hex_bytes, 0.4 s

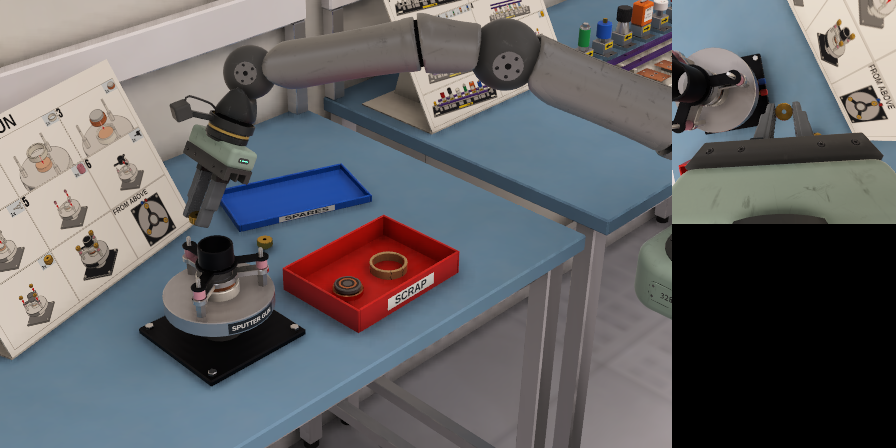R -217 828 1421, -38 88 -29, -61 0 79, 24. Base. Camera 1810, -1 51 86, 100 2 0

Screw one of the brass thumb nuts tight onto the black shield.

A9E5A970375C7FA916FFF800800800
